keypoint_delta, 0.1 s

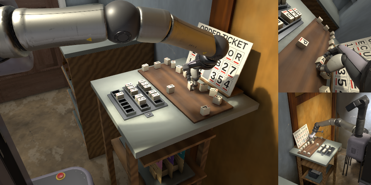R 178 429 691, 0 100 0, -20 0 98, 16, tips 13 20 105, 12 60 106, 5 36 62, -8 34 55. Base. Camera 1261, -1 55 83, 100 2 0

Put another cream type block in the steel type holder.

R500500500497500516503500484t500505499i500493499m500500500r500500500 B500500500
